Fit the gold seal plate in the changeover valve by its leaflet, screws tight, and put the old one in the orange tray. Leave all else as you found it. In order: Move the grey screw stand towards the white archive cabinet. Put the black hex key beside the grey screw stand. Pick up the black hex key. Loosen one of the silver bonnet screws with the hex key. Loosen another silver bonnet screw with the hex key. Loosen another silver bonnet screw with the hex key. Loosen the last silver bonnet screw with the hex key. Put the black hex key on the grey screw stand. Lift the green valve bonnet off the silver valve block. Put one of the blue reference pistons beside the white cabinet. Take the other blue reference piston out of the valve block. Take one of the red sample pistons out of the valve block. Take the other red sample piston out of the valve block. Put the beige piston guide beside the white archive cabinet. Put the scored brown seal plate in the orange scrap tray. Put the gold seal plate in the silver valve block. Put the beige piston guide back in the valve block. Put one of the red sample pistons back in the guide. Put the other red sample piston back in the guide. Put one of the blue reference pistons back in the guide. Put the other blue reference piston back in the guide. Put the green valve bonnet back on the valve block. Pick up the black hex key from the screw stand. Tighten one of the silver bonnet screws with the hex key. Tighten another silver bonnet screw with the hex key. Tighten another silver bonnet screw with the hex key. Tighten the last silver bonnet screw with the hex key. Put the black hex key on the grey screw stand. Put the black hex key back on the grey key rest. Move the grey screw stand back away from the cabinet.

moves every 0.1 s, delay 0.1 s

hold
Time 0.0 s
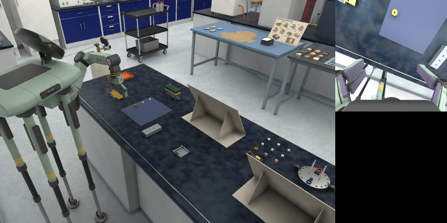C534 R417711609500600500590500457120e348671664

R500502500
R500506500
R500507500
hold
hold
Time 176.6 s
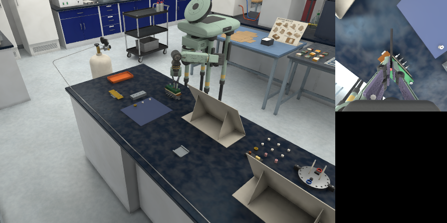C534 R517728675500600500401500514004e601686703

R497500501500545500500e497508495
R498501501500530500500
R499503500500515500500
R500506500500505500500
R500505500500501500500
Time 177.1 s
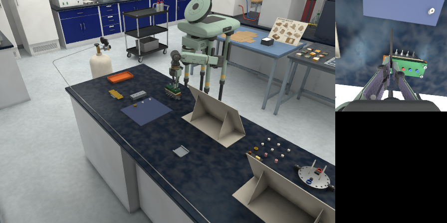C534 R516729675500600500426500567004e600689701

hold
hold
R501500499500486500500
R502500499500471500500
R503500499500456500500
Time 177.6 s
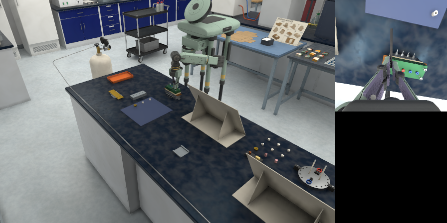C534 R516730675500600500418500557004e600689701

R503499500499446500500
R503499501499441500500
R504499501500438500500e503474514
R503500502501439500500e502485509
R503500503500438500500e502492506
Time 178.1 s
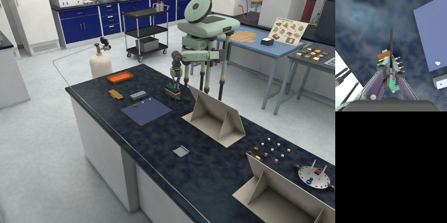C534 R518730675500600500409500460004e602679706

R502499504500439500500e502501501
R501499504500439500500e502497503
R500500504501440500500e501499501
R499500504500439501500e501498502
R498499504500439501500e501500501
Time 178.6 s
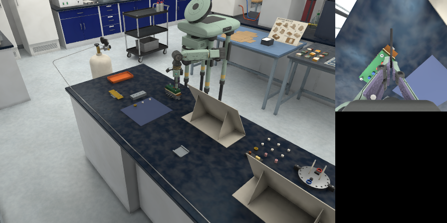C534 R519730677501600500507500400004e603676709

R497499504500439501500e500502499
R496499503500438501500e499502498
R496499503500439501500e498503497
R495500501500440501500e498503497
R495500501500438500500e497499498
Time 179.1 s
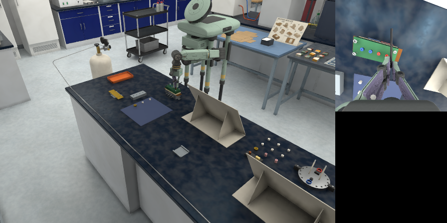C534 R518730679501600500588499452004e603677708

R495500499500438500500e497503496
R495500499500439500500e497501497
R496499498499439501500e498502497
R496499497499439500500e498502497
R497499496499439500500e498499499
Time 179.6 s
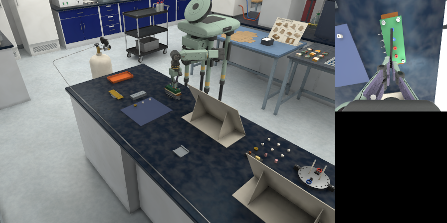C534 R516730678501600500581500559004e601677707

R498500496500441500500e498497500
R499500497499453501500e500502499
R499499498499469501500
R499497499
R500494500500502500500
